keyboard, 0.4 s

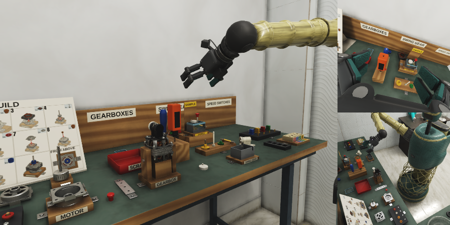R 105 4 796, -45 53 71, 84 0 54, 112. Base. Camera 315, 0 14 99, 100 3 0

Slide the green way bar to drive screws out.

> a33 f55 w14 q2
